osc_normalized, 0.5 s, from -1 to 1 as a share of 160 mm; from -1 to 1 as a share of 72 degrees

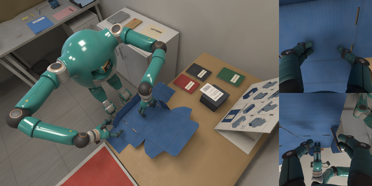R 504 -182 849, -4 71 -70, -100 -7 -1, 67, tips 0 -42 146, 12 41 146, -12 43 147. L 552 36 819, 1 -1 -100, 9 100 -1, 66, tips 0 42 145, 12 -41 147, -12 -41 147. Base. Camera 909 -209 1678, -48 28 -83, 67 73 -14

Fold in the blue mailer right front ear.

[0.136, 0.388, 0.015, 0.000, 0.000, 0.000, -0.04, 0.000, 0.000, 0.000, 0.000, 0.000, 0.000, 0.000, -0.006, -0.001, 0.000, 0.000, 0.000, 0.000, 0.000, 0.000, -0.06, 0.000, -0.006, -0.001, 0.000, -0.008, -0.001, 0.000, -0.001, -0.007, 0.000, 0.000, 0.000]
